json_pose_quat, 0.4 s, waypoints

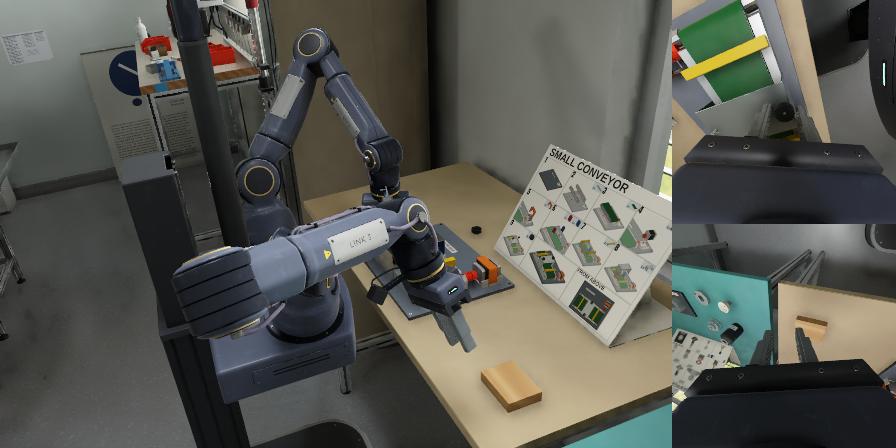R 257 -412 186, 28 -32 -91, -12 93 -36, 32. L 331 54 110, 0 0 -100, -91 41 0, 36. Base. Camera -95 -1020 789, 24 85 -47, 94 -32 -11
{"right": {"position": [0.257, -0.412, 0.186], "rotation": [0.130, -0.085, 0.972, -0.174], "gripper": 0.032}, "left": {"position": [0.331, 0.054, 0.110], "rotation": [0.003, -0.541, 0.841, 0.001], "gripper": 0.036}, "base": [0.000, 0.000, 0.000]}

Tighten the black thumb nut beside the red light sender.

{"left": {"rotation": [0.001, -0.857, 0.515, 0.003]}}
